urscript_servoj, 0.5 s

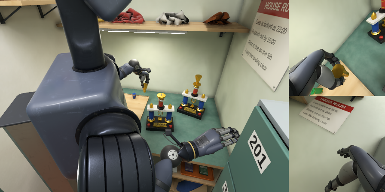R joints -11 13 -38 128 -70 -45 63, 469 -83 1137, 84 -2 -54, 54 -2 84, 96, tips 15 -12 123, 21 106 124, 4 106 125, -13 107 122, -28 104 102. L joints -22 39 41 111 31 -77 26, 363 593 1048, 1 0 -100, -74 -67 -1, 37, tips 16 -20 124, 24 -71 126, 6 -72 125, -10 -43 56, -22 -42 51. Torso joints 878. Base. Camera 78 -360 1602, 24 80 -55, 96 -29 -1
servoj([-0.1877, 0.2213, -0.6672, 2.2375, -1.2274, -0.7824, 1.1051]) # right
rq_move(0) # right
set_thumb([0.015, -0.012, 0.123]) # right
set_index([0.021, 0.106, 0.124]) # right
set_middle([0.004, 0.106, 0.125]) # right
set_ring([-0.013, 0.107, 0.122]) # right
set_little([-0.028, 0.104, 0.102]) # right
servoj([-0.3770, 0.6893, 0.7091, 1.9412, 0.5451, -1.3488, 0.4520]) # left
rq_move(157) # left
set_thumb([0.016, -0.020, 0.124]) # left
set_index([0.024, -0.071, 0.126]) # left
set_middle([0.006, -0.072, 0.125]) # left
set_ring([-0.010, -0.043, 0.056]) # left
set_little([-0.022, -0.042, 0.051]) # left
set_torso([0.878])
set_base([0.000, 0.000, 0.0000])

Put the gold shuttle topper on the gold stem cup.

servoj([-0.1877, 0.2216, -0.6666, 2.2367, -1.2270, -0.7817, 1.1063]) # right
servoj([-0.3176, 0.8406, 0.6540, 2.1527, 0.8042, -1.4912, 0.3744]) # left
rq_move(196) # left
set_thumb([0.018, -0.042, 0.119]) # left
set_index([0.022, -0.059, 0.123]) # left
set_middle([0.006, -0.061, 0.121]) # left
set_ring([-0.010, -0.042, 0.056]) # left
set_little([-0.021, -0.041, 0.052]) # left
set_base([0.000, 0.000, 0.0002])
